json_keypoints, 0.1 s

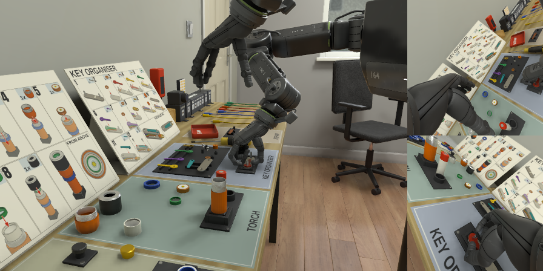R 454 -55 7, -1 8 -100, 100 -1 -1, 13, tips 14 22 90, 14 57 92, 6 37 62, -9 34 55, -19 34 48. L 541 93 242, 0 0 -100, -72 70 0, 81, tips 13 10 103, 18 -89 104, 3 -90 105, -11 -90 102, -24 -88 86. Base. Camera 661 693 307, -12 -95 -27, -99 13 -1
{"right": {"points": [455.0, -64.8, 127.1, 437.8, -54.8, 7.6, 470.5, -55.1, 7.4], "thumb": [14.1, 21.6, 90.4], "index": [14.1, 57.3, 91.9], "middle": [5.5, 36.6, 61.9], "ring": [-8.7, 34.4, 54.5], "little": [-18.9, 34.0, 48.1]}, "left": {"points": [541.0, 92.9, 362.3, 504.6, 128.0, 242.4, 576.8, 58.0, 242.2], "thumb": [12.6, 10.4, 103.3], "index": [17.7, -89.1, 104.2], "middle": [3.4, -89.5, 105.2], "ring": [-10.5, -90.1, 102.1], "little": [-23.7, -87.9, 85.7]}, "base": [0.0, 0.0, 0.000]}

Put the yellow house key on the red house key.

{"right": {"points": [456.7, -65.3, 140.1, 438.7, -55.6, 20.7, 472.8, -55.5, 20.4], "thumb": [14.1, 20.6, 90.4], "index": [14.1, 58.2, 91.9], "middle": [5.5, 36.6, 62.0], "ring": [-8.7, 34.5, 54.8], "little": [-18.3, 34.0, 48.6]}, "left": {"points": [541.0, 92.8, 362.3, 504.5, 127.9, 242.4, 576.8, 57.9, 242.1]}}
